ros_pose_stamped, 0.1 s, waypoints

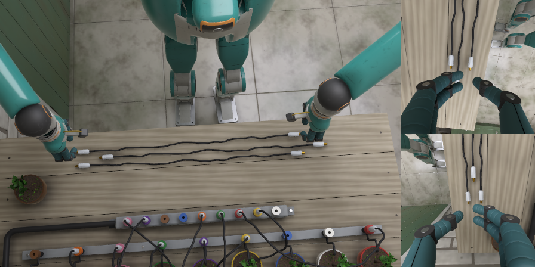R 403 -400 115, -3 3 -100, 100 -2 -3, 16, tips 0 -17 145, 12 16 146, -12 16 146. L 399 235 98, 2 -2 -100, -100 -5 -1, 16, tips 0 17 146, 12 -16 146, -12 -16 147. Base. Camera 707 -79 1221, -27 2 -96, 8 100 0
right_pose: {position: {x: 0.4031, y: -0.4005, z: 0.1152}, orientation: {x: -0.714, y: -0.700, z: 0.000, w: 0.020}}
right_gripper: {position: 0.0161}
right_thumb: {thumb_x: 0.0000, thumb_y: -0.0169, thumb_z: 0.1451}
right_index: {index_x: 0.0115, index_y: 0.0163, index_z: 0.1463}
right_middle: {middle_x: -0.0115, middle_y: 0.0164, middle_z: 0.1463}
left_pose: {position: {x: 0.3991, y: 0.2348, z: 0.0982}, orientation: {x: 0.726, y: -0.688, z: 0.012, w: 0.002}}
left_gripper: {position: 0.0160}
left_thumb: {thumb_x: 0.0000, thumb_y: 0.0167, thumb_z: 0.1457}
left_index: {index_x: 0.0115, index_y: -0.0163, index_z: 0.1464}
left_middle: {middle_x: -0.0115, middle_y: -0.0165, middle_z: 0.1467}
base: {forward: 0.0000, left: 0.0000, turn_left: 0.000}

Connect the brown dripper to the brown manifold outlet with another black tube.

right_pose: {position: {x: 0.4007, y: -0.4100, z: 0.0572}, orientation: {x: -0.705, y: -0.709, z: -0.001, w: -0.001}}
right_gripper: {position: 0.0163}
right_thumb: {thumb_x: 0.0000, thumb_y: -0.0177, thumb_z: 0.1449}
right_index: {index_x: 0.0115, index_y: 0.0161, index_z: 0.1463}
right_middle: {middle_x: -0.0115, middle_y: 0.0161, middle_z: 0.1463}
left_pose: {position: {x: 0.3989, y: 0.2342, z: 0.0574}, orientation: {x: 0.709, y: -0.705, z: 0.003, w: -0.007}}
left_gripper: {position: 0.0163}
left_index: {index_x: 0.0115, index_y: -0.0163, index_z: 0.1463}
left_middle: {middle_x: -0.0115, middle_y: -0.0163, middle_z: 0.1467}
base: {forward: 0.0000, left: 0.0001, turn_left: 0.000}
